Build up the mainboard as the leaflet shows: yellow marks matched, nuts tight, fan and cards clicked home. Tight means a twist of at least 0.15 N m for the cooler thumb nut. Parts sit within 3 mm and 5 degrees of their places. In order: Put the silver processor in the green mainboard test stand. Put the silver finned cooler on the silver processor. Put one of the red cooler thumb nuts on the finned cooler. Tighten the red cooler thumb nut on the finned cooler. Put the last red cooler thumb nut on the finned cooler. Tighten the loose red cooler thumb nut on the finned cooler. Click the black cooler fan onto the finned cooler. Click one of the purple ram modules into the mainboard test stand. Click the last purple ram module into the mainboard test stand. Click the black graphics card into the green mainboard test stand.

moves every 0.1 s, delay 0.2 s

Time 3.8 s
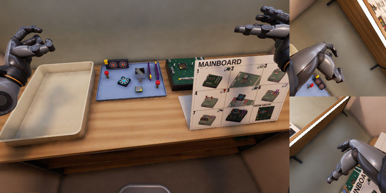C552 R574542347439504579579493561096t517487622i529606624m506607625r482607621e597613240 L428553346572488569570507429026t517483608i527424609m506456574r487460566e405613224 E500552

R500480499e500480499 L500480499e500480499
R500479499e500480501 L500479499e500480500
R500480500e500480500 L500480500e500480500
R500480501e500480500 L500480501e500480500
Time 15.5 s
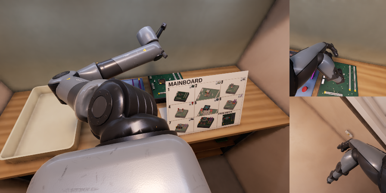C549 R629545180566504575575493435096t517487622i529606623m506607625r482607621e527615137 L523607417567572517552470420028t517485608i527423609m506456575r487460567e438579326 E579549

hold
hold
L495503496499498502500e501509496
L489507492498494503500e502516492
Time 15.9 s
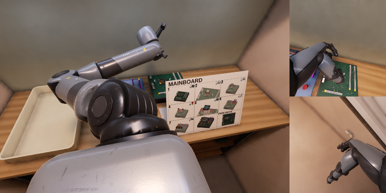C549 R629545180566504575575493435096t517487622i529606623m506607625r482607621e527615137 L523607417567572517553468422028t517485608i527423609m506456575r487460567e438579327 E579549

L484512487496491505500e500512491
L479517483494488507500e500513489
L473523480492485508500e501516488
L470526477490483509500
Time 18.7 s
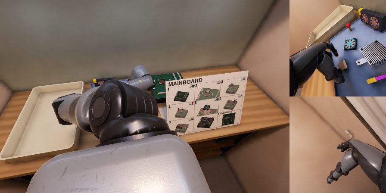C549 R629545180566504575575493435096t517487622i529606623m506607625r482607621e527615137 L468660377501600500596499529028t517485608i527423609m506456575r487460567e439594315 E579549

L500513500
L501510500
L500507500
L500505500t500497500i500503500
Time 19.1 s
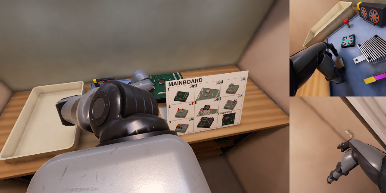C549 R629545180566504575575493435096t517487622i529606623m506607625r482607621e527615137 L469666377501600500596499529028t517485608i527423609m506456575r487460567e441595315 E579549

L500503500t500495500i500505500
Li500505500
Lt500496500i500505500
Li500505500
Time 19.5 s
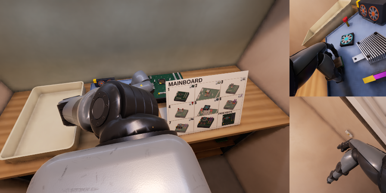C549 R629545180566504575575493435096t517487622i529606624m506607625r482607621e527615137 L468668378501600500596499529023t517481608i526427609m506456575r487460567e441596315 E579549

Lt500498500i500505500
Lt500501499i500501499
Lt501498499i500503498m500500498r500500498
L500500500m500500497r500500497
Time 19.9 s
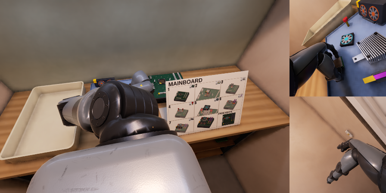C549 R629545180566504575575493435096t517487622i529606623m506607625r482607621e527615137 L468667378501600500596499529020t517480608i526430610m506456575r487460567e441596315 E579549

L500498500t501496499i500504499m500500497
L500496500t500496499m500500497r500500497
L500493500i500504499m500500497r500500497
L499491500t500497500m500500497r500500497
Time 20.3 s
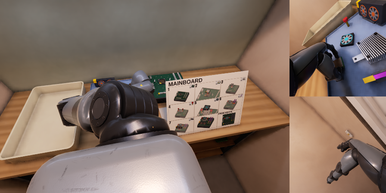C549 R629545180566504575575493435096t517487622i529606623m506607625r482607621e527615137 L469667377501600500596499529016t518478607i526433608m506456572r487460564e441596315 E579549

L499490500i500504499m500500497r500500497
L500489500m500500497
L501487500t501496499i500505499m500500497r500499498
L503483502500502501500m500499498e496492504
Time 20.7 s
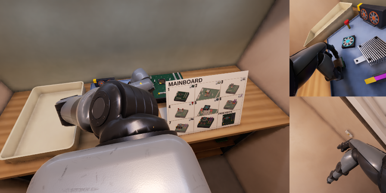C549 R629545180566504575575493435096t517487622i529606623m506607625r482607621e527615137 L468663377501600500596499529016t517477608i526433608m506456568r487459560e440595314 E579549

L508478507500507501500r500499499
L514475513500513500500
L521475519500519500500
L527478523500524500500
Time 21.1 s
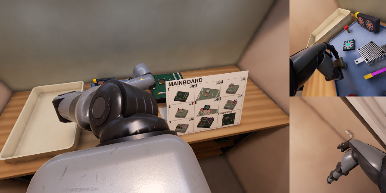C549 R629545180566504575575493435096t517487622i529606623m506607625r482607621e527615137 L471655380500600501598500522016t517477608i526433609m506455565r487458558e439592316 E579549

L532482526500528500500
L535484527500530500500e508480525
L537487527500530500500e509480524
L539490527500530499500e512484522
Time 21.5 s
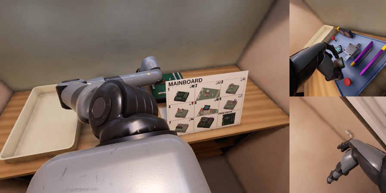C549 R629545180566504575575493435096t517487622i529606623m506607625r482607621e527615137 L485645392500600500598500478016t518477608i526433609m506455565r487458558e441584328 E579549

L540493527500530499500e513486520
L541495527501530499500e514486519
L543499526501530499500e516488518
L544502525501530499500e517492516
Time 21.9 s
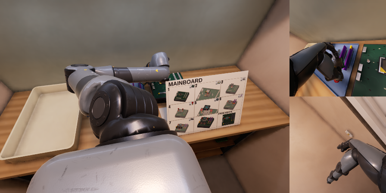C549 R629545180566504575575493435096t517487622i529606623m506607625r482607621e527615137 L500642402500600500581500442016t518477608i526433609m506455565r487458558e446578335 E579549

L542506522500528499500e518494515
L539510520500526499500e518496513
L533515516501521499500
L524518511501515499500
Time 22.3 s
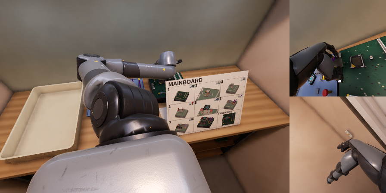C549 R629545180566504575575493435096t517487622i529606623m506607625r482607621e527615137 L521644414500600499544500410016t518477608i526433609m506455565r487458558e456573345 E579549

L514518506500509499500
L506515503500504499500
L502509501
hold
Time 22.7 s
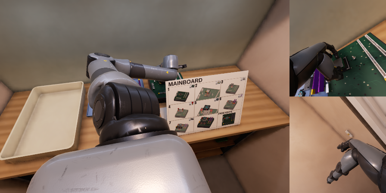C549 R629545180566504575575493435096t517487622i529606623m506607625r482607621e527614137 L528651417500600500530500405016t518477608i526433609m506455565r487458558e461576346 E579549

L500501499500500499500
hold
Le500497501
Le501482506
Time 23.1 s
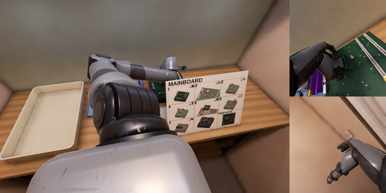C549 R629545180566504575575493435096t517487622i529606623m506607625r482607621e527615137 L528652417501600500530500404016t518477608i526433609m506455565r487458558e461577346 E579549

Le505471511
Le509468512
L500499500500500500500e510467510
Le514466510
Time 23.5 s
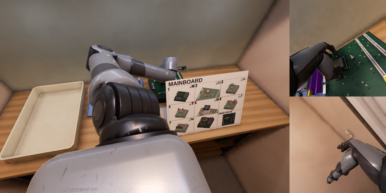C549 R629545180566504575575493435096t517487622i529606623m506607625r482607621e527615137 L528652417501600500530500404016t518477608i526433609m506455565r487458558e462570349 E579549

L500500499e517467509
Le519470507
Le513480504
hold
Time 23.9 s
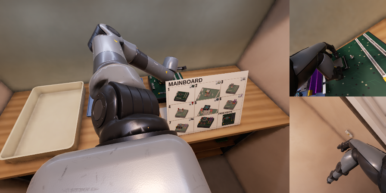C549 R629545180566504575575493435096t517487622i529606623m506607625r482607621e527615137 L528652417501600500530500404016t518477608i526433609m506455565r487458558e468556353 E579549

hold
hold
L500500502505499496500
L500500503509498493500
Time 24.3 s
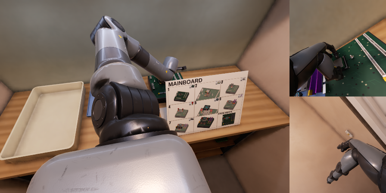C549 R629545180566504575575493435096t517487622i529606623m506607625r482607621e527615137 L528652417501600500530500404016t518477608i526433609m506455565r487458558e472551354 E579549

L500500502506499495500
L500500500502500497500
L500501500503499497500
L500503499504499497500
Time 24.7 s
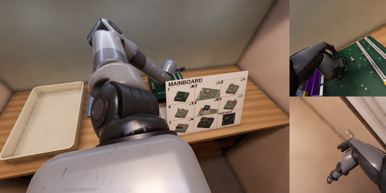C549 R629545180566504575575493435096t517487622i529606623m506607625r482607621e527615137 L529652418508599508531506405016t518477608i526433609m506455565r487458558e469552354 E579549

L500504499503500498500
L499503499
L498501499
L497501499
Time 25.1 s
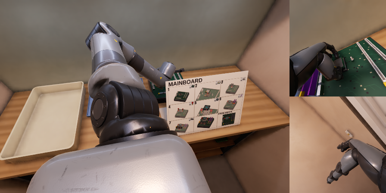C549 R629545180566504575575493435096t517487622i529606623m506607625r482607621e527615137 L529653418511599513532509406016t518477608i526433609m506455565r487458558e467555353 E579549

L498500499
L499500498
L499500498
L499500498
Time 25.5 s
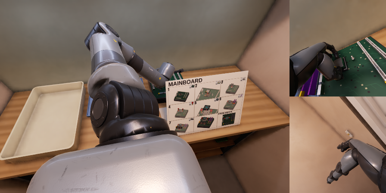C549 R629545180566504575575493435096t517487622i529606623m506607625r482607621e527615137 L528654417511599513532509406016t518477608i526433609m506455565r487458558e467554353 E579549

L499501499497499500500
R500500500 L498502501493499499500e503494501
R500500500 L499502501492499499500
L500501501493498499500
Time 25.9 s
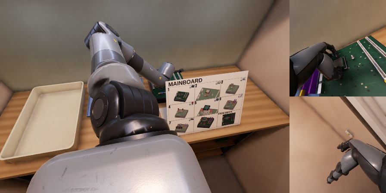C549 R629545180566504575575493435096t517487622i529606623m506607625r482607621e527615137 L528654417511599510533505406016t518476608i526433609m506455565r487458558e467554353 E579549

L500501501495499502500
L500501502497500506500
L501501502498499508500
L501501501499498508500
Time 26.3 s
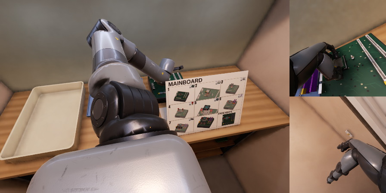C549 R629545180566504575575493435096t517487622i529606623m506607625r482607621e527615137 L528655417510600501534497406016t518477608i526433609m506455565r487458558e469553353 E579549

L501501500499501505500
L500502500499505502500
L501501500500506500500e501495499
L501501500500505500500
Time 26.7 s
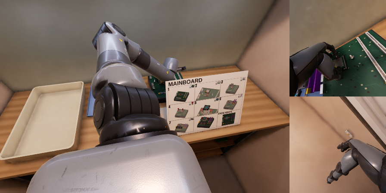C549 R629545180566504575575493435096t517487622i529606623m506607625r482607621e527615137 L528655418500600499534499406016t518477608i526433609m506455565r487458558e472555355 E579549

R500500500 L501501500500501500500
L501500500500498500500
L501500500500498499500
hold
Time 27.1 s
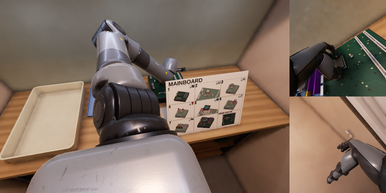C549 R629545180566504575575493435096t517487622i529606623m506607625r482607621e527615137 L528655418500600499530499405016t518477608i526433609m506455565r487458558e472554355 E579549

hold
hold
L501499500t501497499i500503499
Lt500499500i500501500
L501497500t500501500i500499500
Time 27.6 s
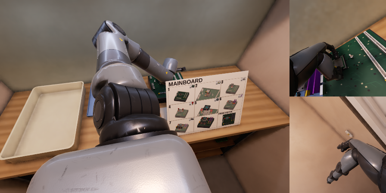C549 R629545180566504575575493435096t517487622i529606623m506607625r482607621e527615137 L528655418501600499531499405016t518477608i526433609m506455565r487458558e472554355 E579549

L500493500t500502500
L499488500t500503500i500497500
L499484500t500507500i501492500m500501504r500501504
L500483500t500507500i501491500m500501507r500501505e508477500
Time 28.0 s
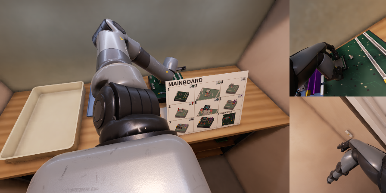C549 R629545180566504575575493435096t517487622i529606623m506607625r482607621e527615137 L528653418501600499531498405018t518478608i526432609m506455565r487458558e472550354 E579549

R500500500 L500485500m500501507r500501506e508477499
L500491500m500500505r500500505
Lr500500503
L500500500
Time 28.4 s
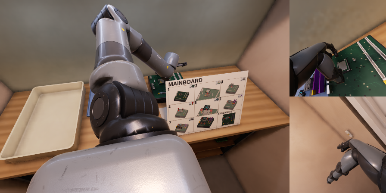C549 R629545180566504575575493435096t517487622i529606623m506607625r482607621e527615137 L528647418501600499531499405028t517485608i527424609m506457572r487459563e475543354 E579549

Lt500499499m500500501r500500501
hold
Lt500501503i500496505m500500505
Lt499508511i501488513m500497521
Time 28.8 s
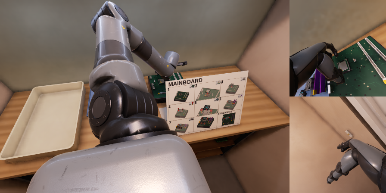C549 R629545180566504575575493435096t517487622i529606623m506607625r482607621e527615137 L528646418501600499531498405029t517485608i527423609m506457574r487459566e475542354 E579549

Lt499519514i502478513m500476541
L500500500t500524509i502477507m500444542
Lt501518503m500447526
Li500495500m500462507
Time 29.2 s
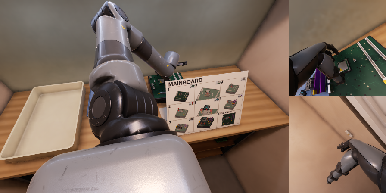C549 R629545180566504575575493435096t517487622i529606623m506607625r482607621e527615137 L528646418501600499531498405070t516503622i529399624m506433617r487459567e475542354 E579549

Lt500503500i500499500m500483500
Lt500502500
hold
hold
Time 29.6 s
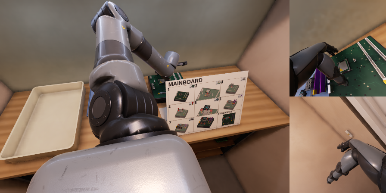C549 R629545180566504575575493435096t517487622i529606623m506607625r482607621e527615137 L528646418501600499531499405096t517512622i529394623m506394625r487459567e475542354 E579549

hold
L496495499500497500500t500498501i500503501m500503500e493504499
L490489499500493500500t500492502i499508501m500508500e483509497
L481488499500489501500t500489501i499511501m500512500e473517494
L474490499500484501500t500492501i499506500m500511500e470522492
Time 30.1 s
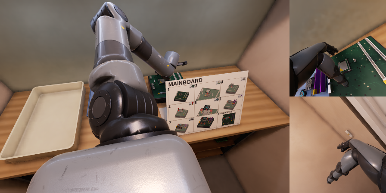C549 R629545180566504575575493435096t517487622i529606623m506607625r482607621e527615137 L528645417501600499532498405096t517512622i529394624m506394625r487459567e473543354 E579549

L466494498500479500500t500495500i500505500m500505500e471525491
L461497497500476500500t500499500i500501500m500501500e472529488
Re501501500 L458499495501473501500t500494500i500503500m500502500r500500499e475532486
L456500493500471501500t499498500r500501500e481524488
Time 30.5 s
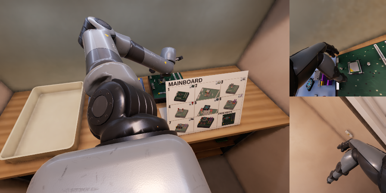C549 R629545180566504575575493435096t517487622i529606623m506607625r482607621e527615137 L517641417501600499554499416080t517502624i528405625m506406625r487459567e461552351 E579549

L456502492500471501500t500497500
L455504492500471501500t499500500
L455506490500470501500
L456508489500470501500r500499500e490509491
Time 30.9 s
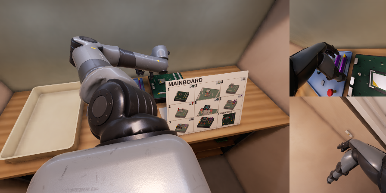C549 R629545180566504575575493435096t517487622i529606623m506607625r482607621e527615137 L495641414501600500586499450074t517498624i528408625m506408625r487460567e451563344 E579549

L459509489500472501500e491508491
L463510489500475500500e492509492
L470511491500479500500t501500500e495509494
L476512493499483501500
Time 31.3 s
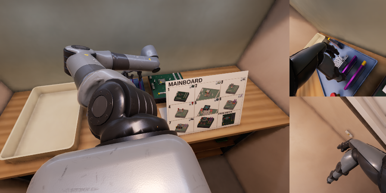C549 R629545180566504575575493435096t517487622i529606623m506607625r482607621e527615137 L479644410500600501599500486074t516498624i528408625m506408625r487460567e447566341 E579549

L484512495499489501500
L491511497500494500500
L496507498500497500500
hold
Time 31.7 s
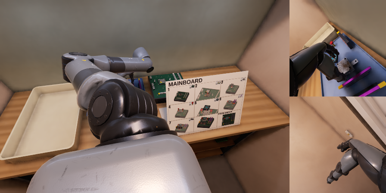C549 R629546180566504575575493435096t517487622i529606623m506607625r482607621e527615137 L468649406500600500599500512074t517498624i528408625m506408625r487459567e446570338 E579549

hold
hold
L500505501
L499510501
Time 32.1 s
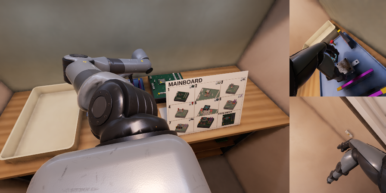C549 R629546180566504575575493435096t517487622i529606623m506607625r482607621e527615137 L467651406500600500599500515074t517498624i528408625m506408625r487459567e446571338 E579549

L499515501
L500518500t500498500i500503500m500503500
L500517500i500502500m500501500
L500515500t500492500i500504500m500504500r500500498
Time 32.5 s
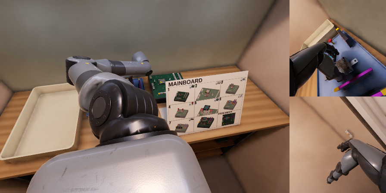C549 R629546180566504575575493435096t517487622i529606623m506607625r482607621e527615137 L467656406500600500599500515073t517498624i528408625m506408625r487459567e447573339 E579549

L500511500t500499500i500501500m500501500r500501500
L500507500t500495500i500504500m500503500r500500499
Lt500499500m500502500r500500501
Lt500496500i500505500m500505500
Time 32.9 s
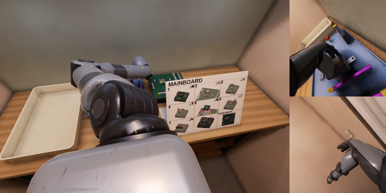C549 R629546180566504575575493435096t517487622i529606623m506607625r482607621e527615137 L467662406500600500599500515066t517494624i527411625m506411625r487460566e449577339 E579549

Lt500496500i500505500m500505500
Li500505500m500505500
Lt500501500i500505500m500505500
Li500505500m500505500
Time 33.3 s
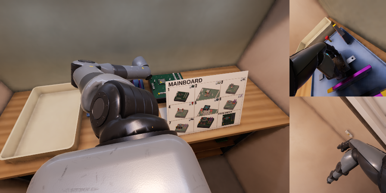C549 R629546180566504575575493435096t517487622i529606624m506607625r482607621e527615137 L466662406500600500599500515057t517490624i527417625m506416625r487460567e449577339 E579549

Li500500501m500505500
Li500499500m500505500
Lt500495500i500502500m500501500
Lt500488499i500506499m500503499r500500497
Lt500482498i499509499m500506498
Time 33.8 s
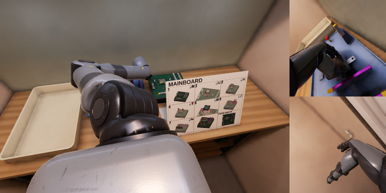C549 R629546180566504575575493435096t517487622i529606623m506607625r482607621e527615137 L466662406500600500599500515055t517492624i527420625m506422625r487460567e449577339 E579549

L500499500m500507498r500500497
L500492500t501483498i499510499m500509498r500500497
L501483500r500500497e495489501
L505474501500503500500r500500497e493483501
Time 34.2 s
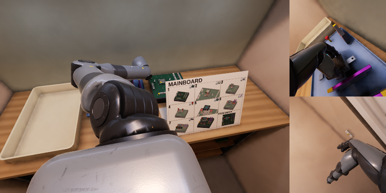C549 R629546180566504575575493435096t517487622i529606623m506607625r482607621e527615137 L466662406500600500599500515051t516489623i526422625m506421625r487460563e449576339 E579549

L511467503500508500500
L520463506499515500500i499509499m500509498r500499497
L528464509499522500500
L536470511500527500500
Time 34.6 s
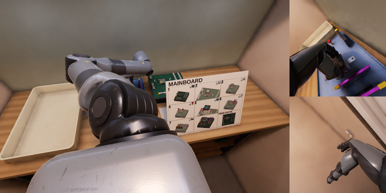C549 R629545180566504575575493435096t517487622i529606623m506607625r482607621e527615137 L470650407500600500600500506051t516489623i526422625m506422625r487459560e446569339 E579549

L540477510500529500500t502483499r500499498e503493504
L541482510500530500500e504500503
L542486510500531499500e505507502
L542491508500531499500
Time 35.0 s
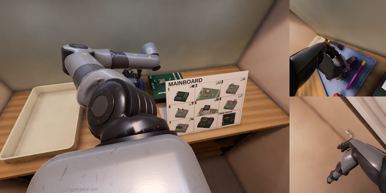C549 R629545180566504575575493435096t517487622i529606623m506607625r482607621e527615137 L483639411500600499596500471051t516489623i526422625m506422625r487458558e447564341 E579549

L543495507500530499500
L543497506500530500500
L543500505500531500500
L541503504500529499500e509493507
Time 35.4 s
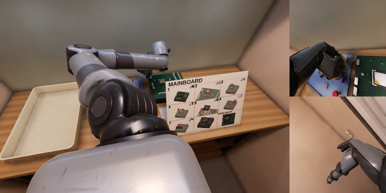C549 R629545180566504575575493435096t517487622i529606623m506607625r482607621e527615137 L505635416500600499568499427051t517490624i526422625m506422625r486458556e451565344 E579549

L538505503500526499500e510493507
L532507502500522499500e510497506
L525509501500518499500e507498504
L517511500500512499500
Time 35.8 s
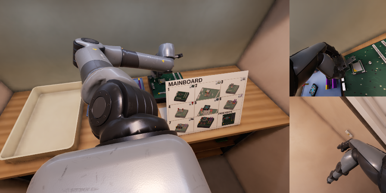C549 R629545180566504575575493435096t517487622i529606623m506607625r482607621e527615137 L520636417499600499536499407051t517490624i526422625m506422625r486458556e455562347 E579549

L510511500500507499500
L504506500
L500502500500501499500
hold
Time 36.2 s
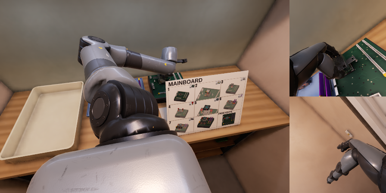C549 R629545180566504575575493435096t517487622i529606623m506607625r482607621e527615137 L528640417499600499516499401051t517490624i526422625m506422625r486458556e458562348 E579549

hold
L500502500501499499500
L501505501
L501506500501499499500
